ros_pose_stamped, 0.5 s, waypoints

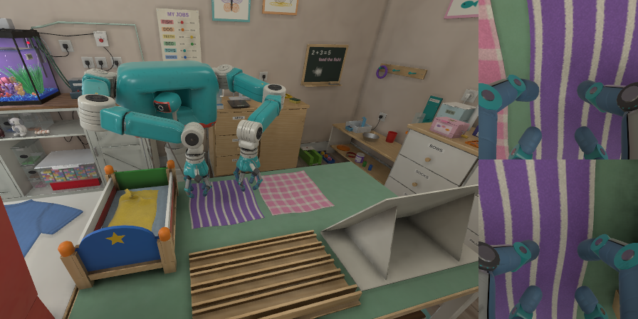R 499 -29 56, 3 -1 -100, -83 -55 -2, 45, tips 0 -29 123, 29 0 123, 0 30 123, -29 0 123. L 538 151 57, 3 -1 -100, 54 -84 2, 45, tips 0 29 123, 29 0 123, 0 -29 123, -29 0 123. Base. Camera 1118 -178 546, -78 39 -50, 44 90 3
right_pose: {position: {x: 0.4985, y: -0.0291, z: 0.0563}, orientation: {x: -0.881, y: 0.473, z: -0.015, w: 0.004}}
right_gripper: {position: 0.0455}
right_thumb: {thumb_x: 0.0000, thumb_y: -0.0293, thumb_z: 0.1231}
right_index: {index_x: 0.0295, index_y: 0.0000, index_z: 0.1231}
right_middle: {middle_x: 0.0000, middle_y: 0.0295, middle_z: 0.1232}
right_ring: {ring_x: -0.0289, ring_y: 0.0000, ring_z: 0.1234}
left_pose: {position: {x: 0.5381, y: 0.1506, z: 0.0569}, orientation: {x: 0.959, y: 0.283, z: 0.012, w: 0.007}}
left_gripper: {position: 0.0455}
left_thumb: {thumb_x: 0.0000, thumb_y: 0.0294, thumb_z: 0.1231}
left_index: {index_x: 0.0295, index_y: 0.0000, index_z: 0.1228}
left_middle: {middle_x: 0.0000, middle_y: -0.0295, middle_z: 0.1232}
left_ring: {ring_x: -0.0293, ring_y: 0.0000, ring_z: 0.1232}
base: {forward: 0.0000, left: 0.0000, turn_left: 0.000}

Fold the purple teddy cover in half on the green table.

right_pose: {position: {x: 0.4968, y: -0.0301, z: 0.0074}, orientation: {x: -0.881, y: 0.473, z: -0.004, w: 0.000}}
right_thumb: {thumb_x: 0.0000, thumb_y: -0.0294, thumb_z: 0.1231}
right_index: {index_x: 0.0287, index_y: 0.0000, index_z: 0.1230}
right_middle: {middle_x: 0.0000, middle_y: 0.0290, middle_z: 0.1231}
right_ring: {ring_x: -0.0290, ring_y: 0.0000, ring_z: 0.1233}
left_pose: {position: {x: 0.5366, y: 0.1509, z: 0.0081}, orientation: {x: 0.959, y: 0.283, z: -0.003, w: -0.001}}
left_thumb: {thumb_x: 0.0000, thumb_y: 0.0295, thumb_z: 0.1231}
left_index: {index_x: 0.0287, index_y: 0.0000, index_z: 0.1227}
left_middle: {middle_x: 0.0000, middle_y: -0.0291, middle_z: 0.1231}
left_ring: {ring_x: -0.0286, ring_y: 0.0000, ring_z: 0.1231}
